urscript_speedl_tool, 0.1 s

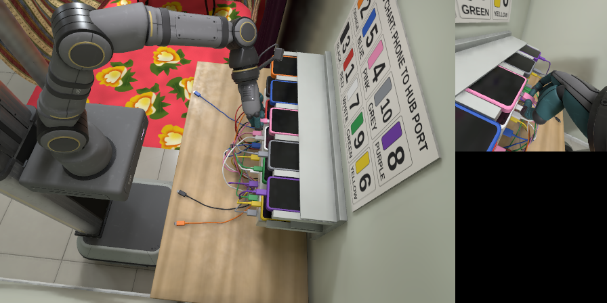R 111 596 394, 40 91 -9, -18 -2 -98, 3, tips 15 28 90, 15 49 92, 6 38 54. Base. Camera 832, 4 89 46, 100 -4 0

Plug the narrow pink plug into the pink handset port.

speedl(in_tool([0.000, 0.000, 0.000, 0.00, 0.00, 0.00]), a=5)
rq_move(255)
set_thumb([0.000, 0.000, 0.000])
set_index([0.000, 0.000, 0.000])
set_middle([0.000, 0.000, 0.000])
set_base([0.000, 0.000, 0.00])
